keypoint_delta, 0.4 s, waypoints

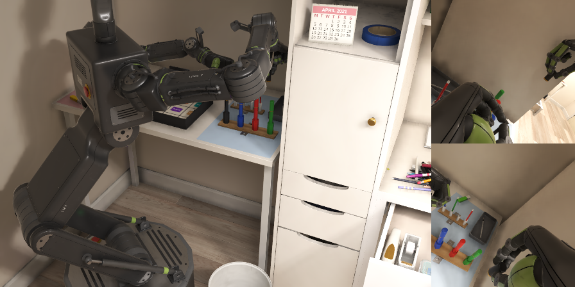R 173 711 1519, -1 100 0, 47 1 88, 8, tips 15 34 124, 24 57 126, 6 58 125, -10 41 61, -21 40 55. L 39 807 1666, 12 31 -94, -99 -2 -13, 0, tips 18 -37 106, 19 -53 107, 6 -43 70, -10 -41 62, -22 -40 56. Base. Camera 1006, 0 55 84, 100 0 0

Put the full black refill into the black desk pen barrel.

R500500500504500507496500493t501507498i499495498m500497499r500500497l500500498 L501540502t500500499i500502499m500500500r500500500l500500500 B500500500
